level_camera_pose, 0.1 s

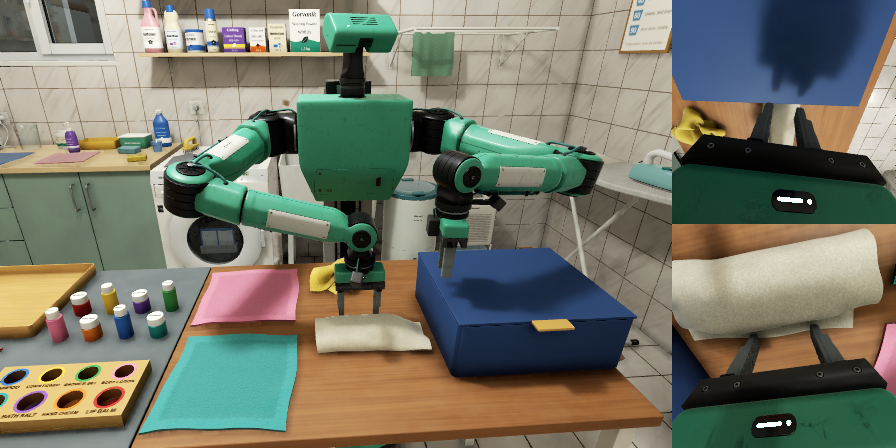R 51 555 782, 0 100 1, -100 0 -6, 70. L 228 408 731, -1 100 2, -8 2 -100, 30. Base. Camera 1391, 0 39 92, 100 0 0
R513639445500600501400500494070 L557602433499600502492502400030 B500500500

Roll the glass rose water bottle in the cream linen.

R513641445500600501400500494070
